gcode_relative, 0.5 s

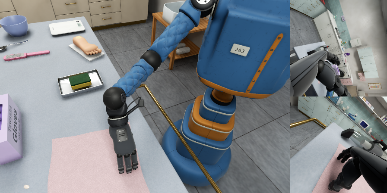R 619 -348 896, 0 0 -100, 81 59 0, 74, tips 17 2 124, 28 92 124, 6 92 124, -17 92 121. L 521 56 1387, -21 -97 16, -88 26 39, 96, tips 17 13 122, 29 -106 123, 6 -107 125, -18 -107 121. Camera 895 -223 1514, -67 -19 -72, -33 94 5

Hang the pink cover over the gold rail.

T1 G91 G1 X-1.0 Y0.2 Z-3.0 A0.0 B0.0 C0.0 S62.7
T1 M100 (thumb) -0.3 5.7 -0.1
T1 M100 (index) -0.9 -7.7 0.0
T1 M100 (middle) 0.0 -5.6 0.7
T1 M100 (ring) -0.1 -6.4 0.0
T2 G91 G1 X-0.2 Y0.3 Z0.1
